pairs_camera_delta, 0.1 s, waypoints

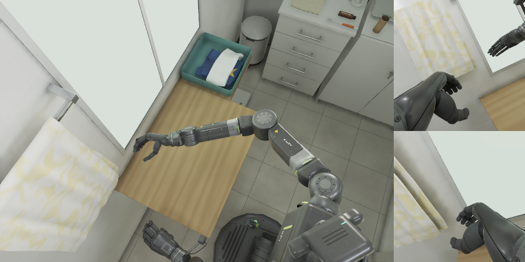R -234 97 1203, -66 75 11, -73 -67 13, 41, tips 15 19 124, 21 75 125, 4 75 125, -13 76 122, -27 78 110. L -162 387 1153, -43 -21 88, 70 54 47, 49, tips 15 -15 124, 21 -79 125, 4 -79 126, -13 -80 122, -27 -81 109. Base. Camera 1405, -4 -39 -92

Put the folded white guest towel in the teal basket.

R: position x=+20 y=+0 z=-1 rotation rx=+3.5 ry=-0.4 rz=-1.1 grip=+4 thumb thumb_x=+0 thumb_y=-2 thumb_z=+0 index index_x=+0 index_y=+3 index_z=+0 middle middle_x=+0 middle_y=+3 middle_z=+0 ring ring_x=+0 ring_y=+3 ring_z=+0 little little_x=+0 little_y=+3 little_z=+0 | L: position x=+0 y=+0 z=+0 rotation rx=-0.2 ry=+0.1 rz=-0.1 grip=-1 thumb thumb_x=+0 thumb_y=-1 thumb_z=+0 index index_x=+0 index_y=+1 index_z=+0 middle middle_x=+0 middle_y=+0 middle_z=+0 ring ring_x=+0 ring_y=+2 ring_z=+0 little little_x=+0 little_y=+0 little_z=+0 | base forward=+0 left=+0 turn_left=+0.0
